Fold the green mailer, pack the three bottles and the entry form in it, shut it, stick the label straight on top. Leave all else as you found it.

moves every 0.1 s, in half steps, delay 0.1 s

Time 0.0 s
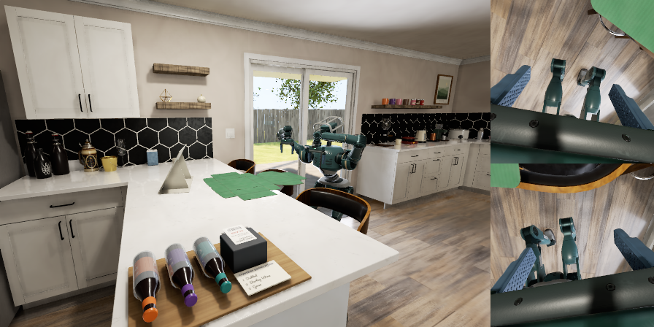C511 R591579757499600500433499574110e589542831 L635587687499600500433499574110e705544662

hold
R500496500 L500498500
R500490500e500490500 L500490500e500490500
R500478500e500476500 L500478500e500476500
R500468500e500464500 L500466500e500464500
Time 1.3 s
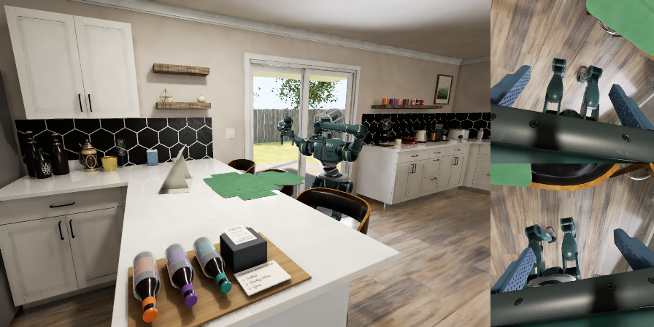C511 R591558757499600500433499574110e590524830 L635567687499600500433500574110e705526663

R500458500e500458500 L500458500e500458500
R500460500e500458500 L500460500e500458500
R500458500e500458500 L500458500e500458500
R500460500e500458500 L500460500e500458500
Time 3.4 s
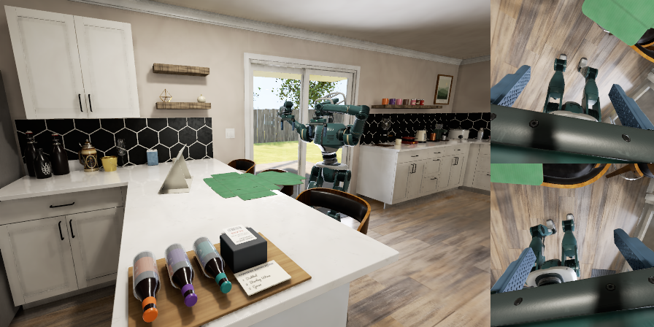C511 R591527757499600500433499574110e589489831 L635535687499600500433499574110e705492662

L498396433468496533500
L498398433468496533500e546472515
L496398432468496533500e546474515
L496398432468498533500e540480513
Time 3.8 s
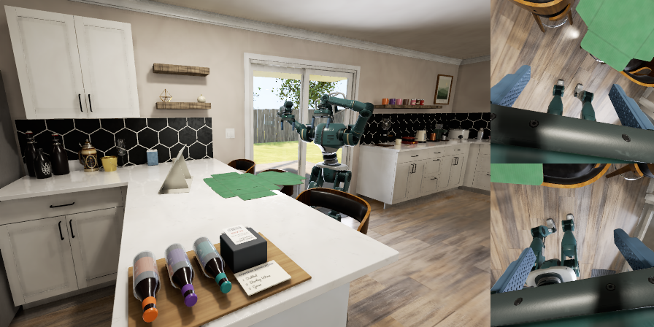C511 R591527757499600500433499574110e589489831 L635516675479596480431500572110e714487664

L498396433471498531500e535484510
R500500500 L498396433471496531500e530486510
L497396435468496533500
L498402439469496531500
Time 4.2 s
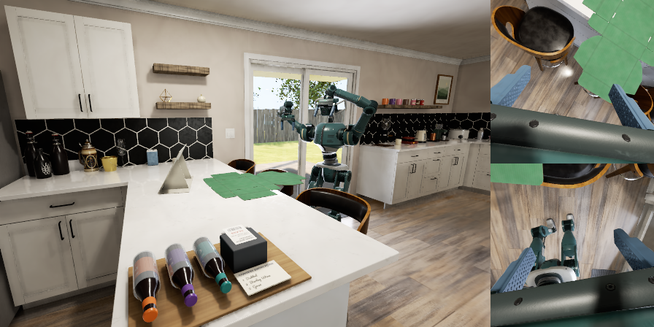C511 R591526757499600500433499574110e589489831 L634494660459582459429500571110e721484667

L498436462480498519500
L500476485
hold
hold
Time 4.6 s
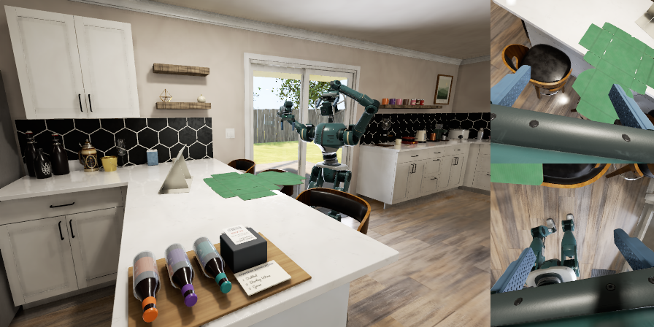C511 R591527757499600500433499574110e589489831 L635481652450569447428500569110e724483668

hold
hold
L498502501
L493506502501500502500
L482516503507502504500
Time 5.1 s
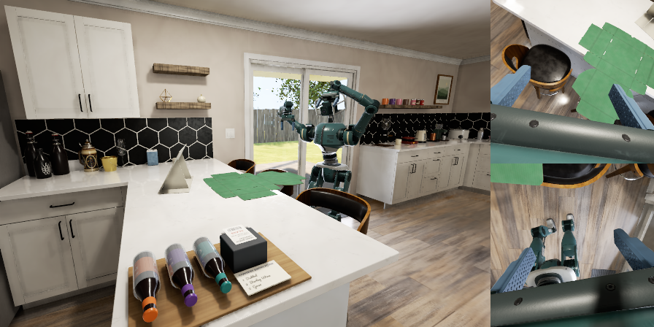C511 R591527757499600500433499574110e589489831 L634481652450568447428500569110e724483668

L472526505511502507500
L461540508516502509500
L451552513522504512500
L443562518527504514500
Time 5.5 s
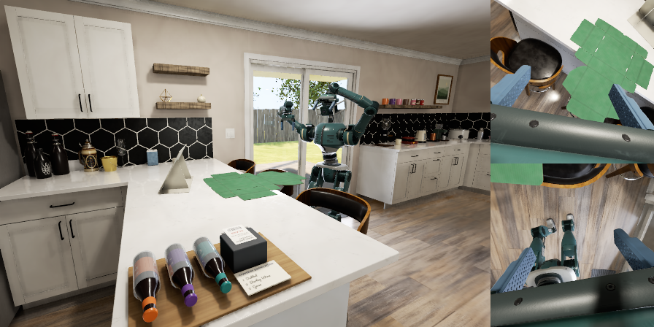C511 R591527757499600500433499574110e589489831 L628488654445570454429490570110e722485666

L437572524533504515500
L431582531541502517500
L431592541547502517500e476542473
L432598550553500517500
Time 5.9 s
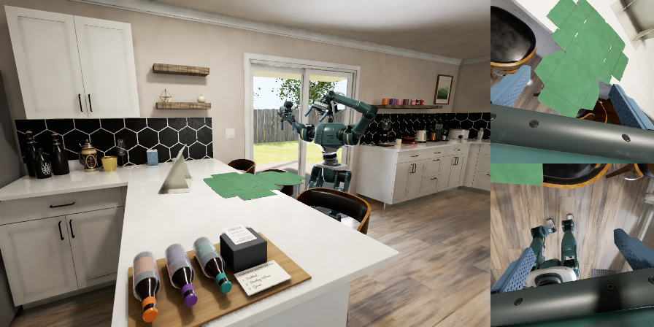C511 R591527757499600500433499574110e589489831 L614503659436572474433464565110e717492660

L434600559562498517500
L438600566570494517500
L447600572577492515500
L455596579584490511500
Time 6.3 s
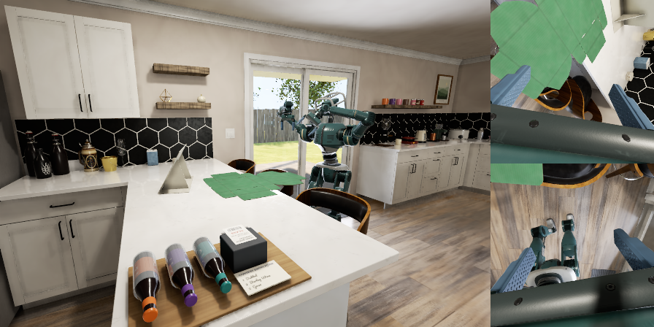C511 R591527757499600500433499574110e589489831 L600524671427568505439431539110e712504654

L463590581589486508500
L472582579594482505500
L481574576599480500500
L488564567602480497500e495598486
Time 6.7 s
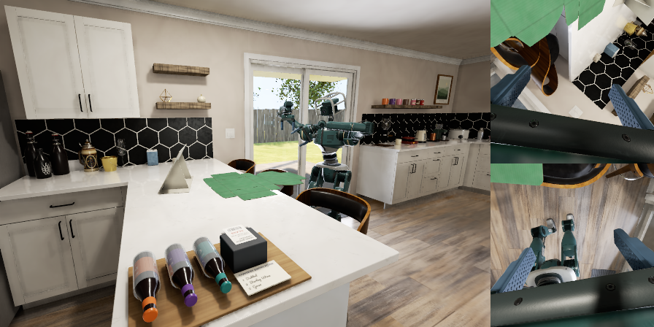C511 R591527757499600500433499574110e589489831 L592543687421549536442420481110e708520649

L494558559604478493500e501604490
L501550548605476489500e505602497
L506544537607474488500e514596502
L513544522606472486500
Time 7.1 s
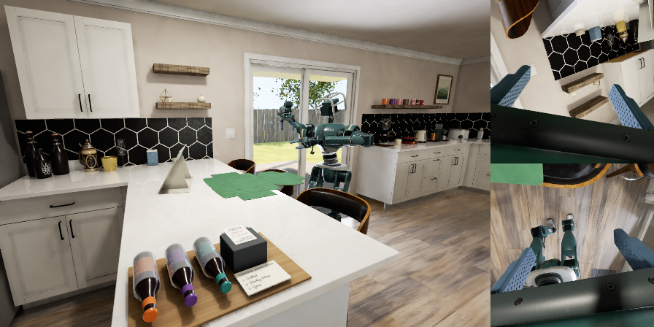C511 R591527757499600500433499574110e589490831 L591555699415519548448461424110e708540647

L516544511604472485500
L519546499601472486500e529592516
L522546489597472487500e530582519
L527548485593472486500e532570521
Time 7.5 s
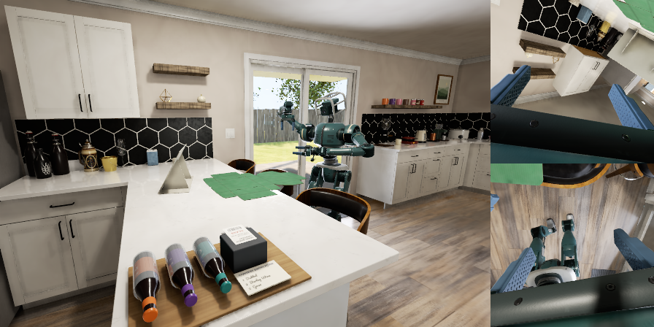C511 R591527757499600500433499574110e589489831 L595564700406495535465531411110e713559649

L531552479587472487500e535564522
L534552476580472489500e535558524
L536554475574474489500e535552524
L537554477567474490500e533544524
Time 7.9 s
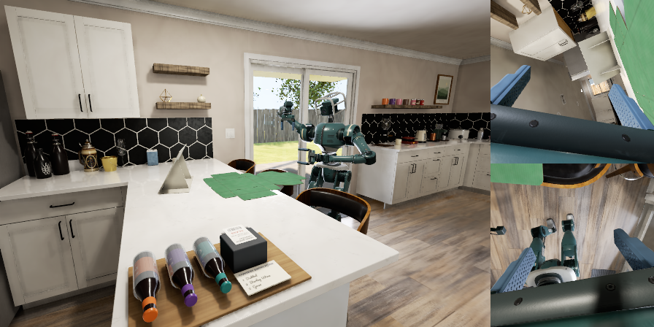C511 R591527757499600500433499574110e589489831 L602576696401489509485580443110e720572654

L537552479560474492500e529538523
L536548481552476494500e528532520
L534544482545480496500e524526517
L529538485537482496500
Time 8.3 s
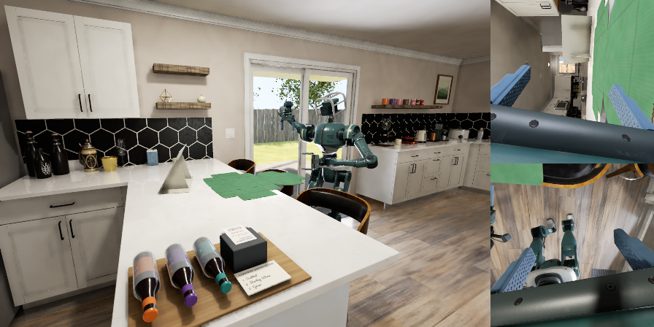C511 R591527757499600500433499574110e589489831 L610586692401494488497598479110e727580658

L524530490528484495500
L519522493519488497500
L512514495513494499500
L505506497506498500500
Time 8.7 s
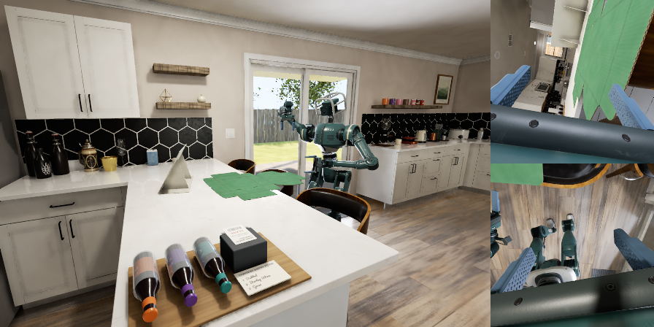C511 R591527757499600500433499574110e589489831 L614592690403499477500600498110e730584661

L502502501
hold
hold
L500504500500500500460
L498522499500500500460
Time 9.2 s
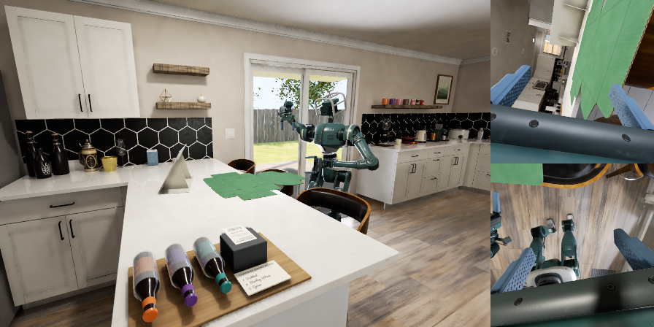C511 R591527757499600500433499574110e589489831 L615593690403500477500600500110e731585662

L498542499500500500460
L498554499498500499460
L499556498500500500460e498514514
L494556498500500500465
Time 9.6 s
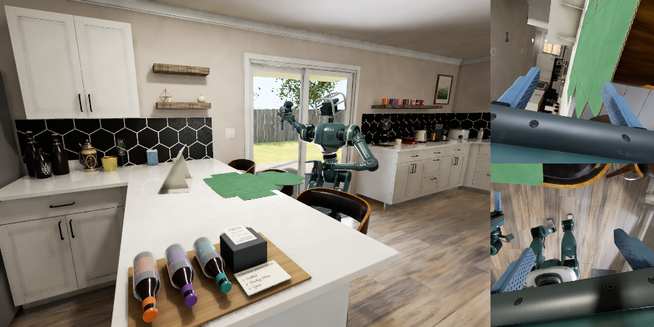C511 R591527757499600500433499574110e589489831 L615600689403500477500600500082e731587664

L488554497
L479548494
L469542493
L459526491
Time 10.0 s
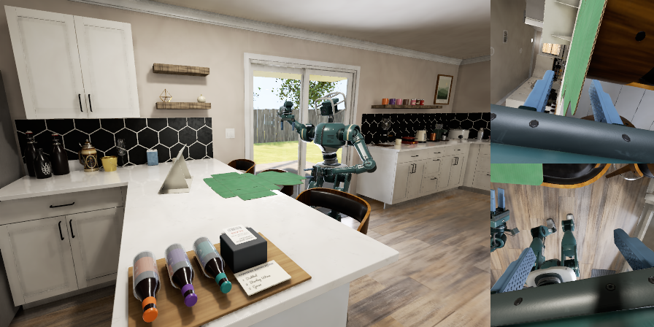C511 R591527757499600500433499574110e589489831 L612611689403500477500600500047e729591667

L453508489
L451500489
L455500490
L473500493
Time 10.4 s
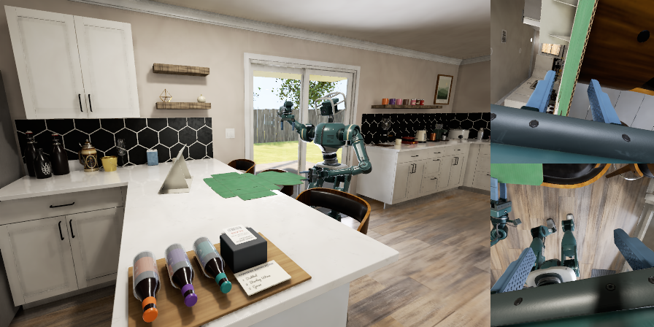C511 R591527757499600500433499574110e589489831 L603614686403499477500600500047e722593669

L490500497e489496495
hold
L500500500501500498460
L500500500501500498460
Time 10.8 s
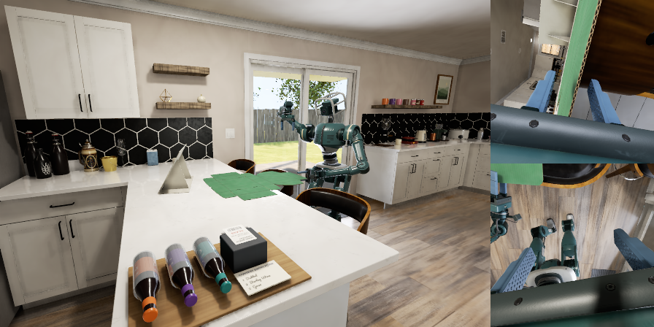C511 R591527757499600500433499574110e589489831 L599614685403500477500600500047e718593669

L500500500500500500460
L500500500500500500465
hold
hold
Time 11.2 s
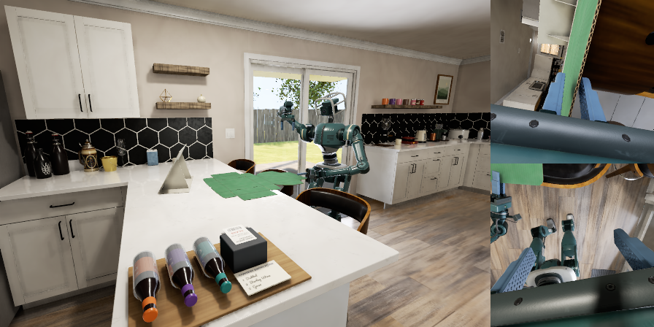C511 R591527757499600500433499574110e589489831 L599614685403500477500600500017e718593669

hold
hold
hold
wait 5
L500490492508498488500
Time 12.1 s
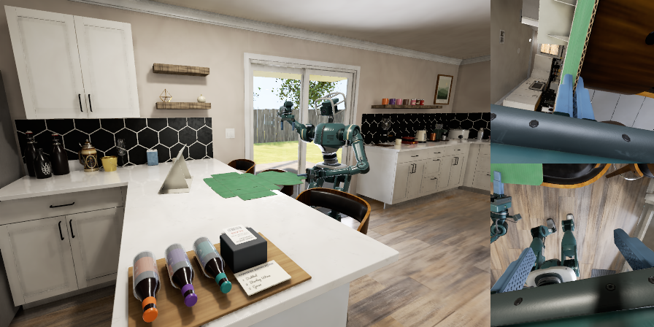C511 R591527757499600500433499574110e589489831 L599614685403500477501600500002e718593669

L498478485518500474500
L498472479522500467500
L497476481522500465500
L495480480522500465500
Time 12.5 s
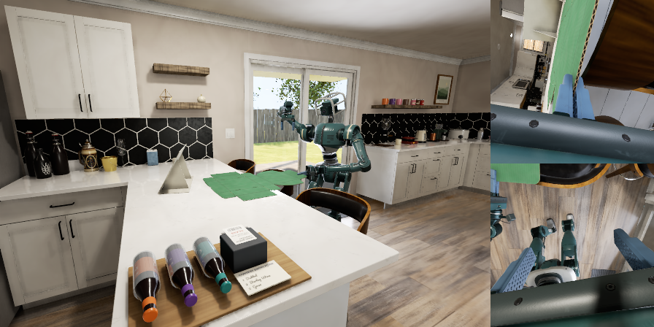C511 R591527757499600500433499574110e589489831 L599610683404517478515598508002e718587663

L494480478525500463500
L494480478525500463500e468412458
L495480480524500465500
L497490487517498478500
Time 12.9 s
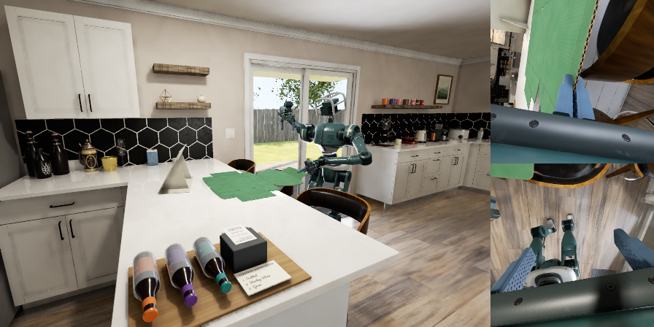C511 R591526757499600500433499574110e589489831 L598605679411542483538590522003e713571654

L500500494509498490500
L501504498
hold
hold
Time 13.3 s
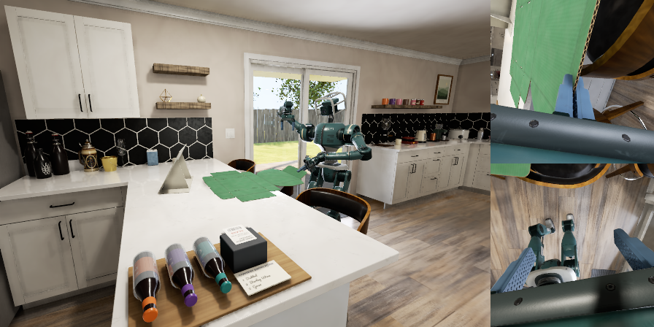C511 R591527757499600500433499574110e589489831 L597604677415551487547584527003e710564651

B502502500
B506507500
B511512500
B515517500
B519521500
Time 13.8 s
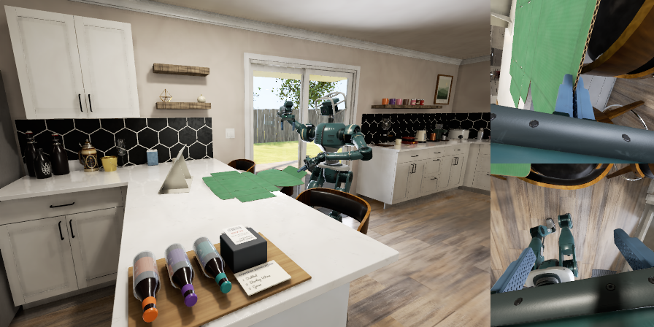C511 R591527754499600500433499574110e589489828 L597604674415551487547584527003e710564648

B522525500
B525529500
B528532500
B531535500
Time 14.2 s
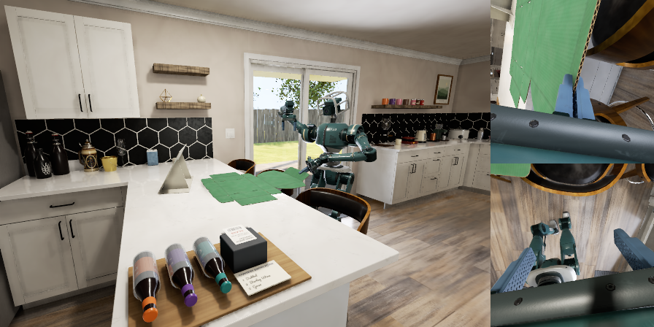C511 R591527741499600500433499574110e590489814 L598604660415551487547584527003e711564634

B532537500
B533538500
B534538500
B534539501
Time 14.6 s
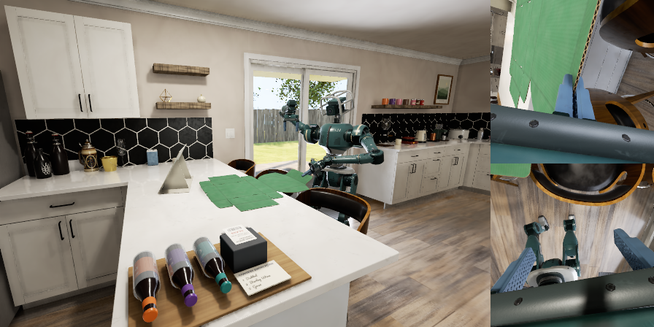C511 R592527720499600500433499574110e590489794 L598604640415551488547584527003e711564614

B534538501
B533537500
B531535500
B528532500
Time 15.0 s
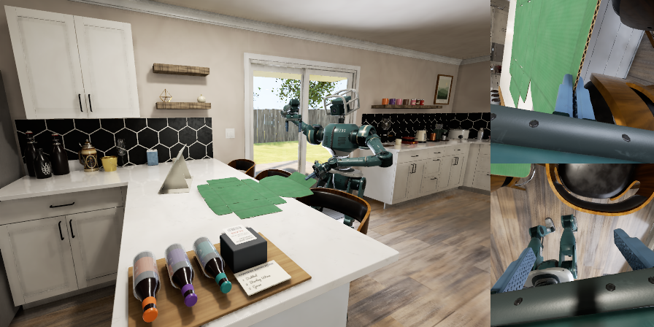C511 R592527698499600500433499574110e590489772 L598604618415551487547584527003e711564593

B525529500
B522525500
B519521500
B515517500
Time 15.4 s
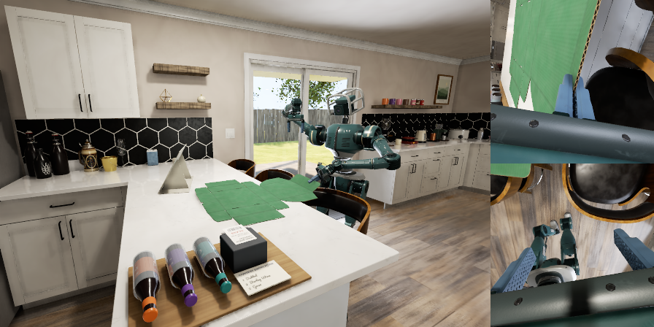C511 R592527682499600500433499574110e590489756 L599604602415551487547584527003e712564576

B511512500
L500500500 B506507500
hold
hold
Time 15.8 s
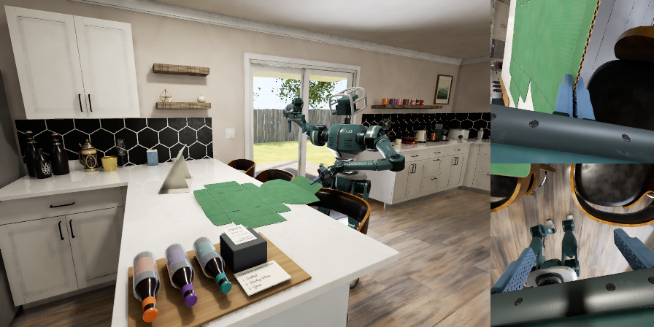C511 R592527674499600500433499574110e590489748 L599604594415551486547584527003e712564569

hold
hold
hold
L471500484500500500500
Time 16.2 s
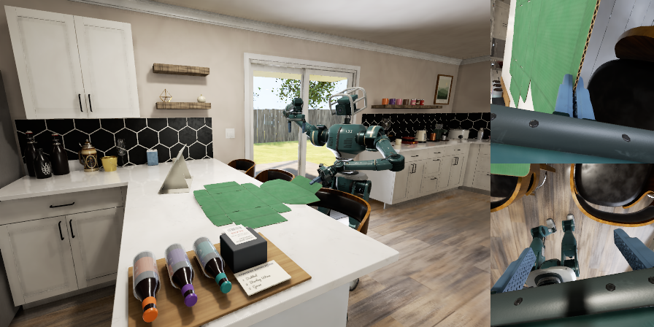C511 R592527675499600500433499574110e590489748 L599604594415551486546584527003e712564569

L443500468
L426500461
L426502461
L428502461
